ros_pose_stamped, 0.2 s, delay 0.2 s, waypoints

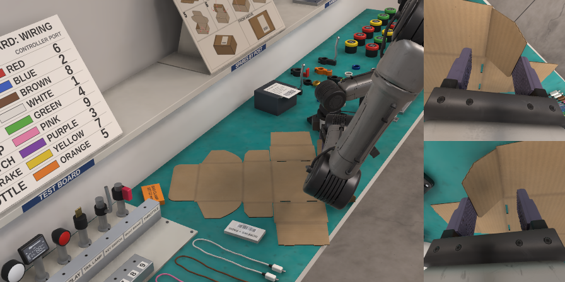R 323 -250 864, 4 -11 -99, -35 93 -12, 62. L 239 -32 864, -4 10 -99, -36 93 11, 63. Base. Camera -33 1323 1816, 37 -78 -51, -91 -40 -5
right_pose: {position: {x: 0.3233, y: -0.2499, z: 0.8641}, orientation: {x: -0.180, y: 0.982, z: -0.057, w: 0.009}}
right_gripper: {position: 0.0624}
left_pose: {position: {x: 0.2395, y: -0.0325, z: 0.8640}, orientation: {x: 0.182, y: -0.982, z: -0.055, w: 0.010}}
left_gripper: {position: 0.0630}
base: {forward: 0.0000, left: 0.0000, turn_left: 0.000}

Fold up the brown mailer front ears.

right_pose: {position: {x: 0.3126, y: -0.2231, z: 0.8765}, orientation: {x: -0.180, y: 0.984, z: -0.001, w: 0.002}}
right_gripper: {position: 0.0602}
left_pose: {position: {x: 0.2492, y: -0.0568, z: 0.8756}, orientation: {x: 0.183, y: -0.983, z: -0.004, w: -0.001}}
left_gripper: {position: 0.0600}
